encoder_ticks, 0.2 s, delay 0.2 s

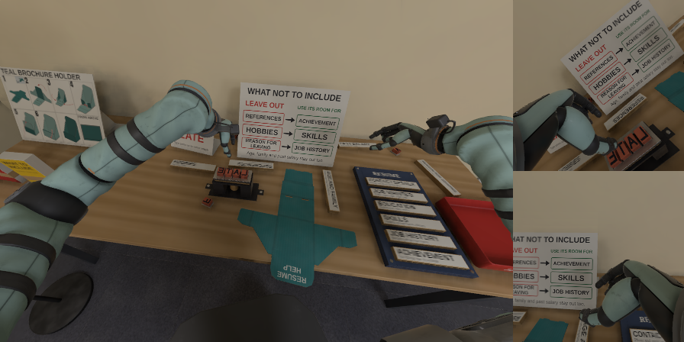R joints 0 65 32 117 92 -76 86, 469 -432 1038, 40 58 -71, 82 -57 -1, 27, tips 13 12 104, 13 66 106, 5 37 62. L joints 77 30 -45 98 82 -102 88, 541 -27 1010, -5 -17 -98, -95 30 0, 26, tips 13 -13 104, 13 -66 105, 5 -37 62. Torso joints 223. Base. Camera 154 -19 1344, 64 -15 -75, -19 -98 3
2042,2789,2415,3381,3098,1182,3023,27,13,12,104,13,66,106,5,37,62,2927,2388,1534,3163,2979,883,3053,26,13,-13,104,13,-66,105,5,-37,62,223,0,0,2048

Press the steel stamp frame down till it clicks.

2042,2789,2414,3381,3098,1182,3023,27,13,12,104,13,67,105,5,37,62,2932,2390,1535,3160,2987,880,3053,25,13,-14,104,13,-66,105,5,-37,62,223,0,0,2048
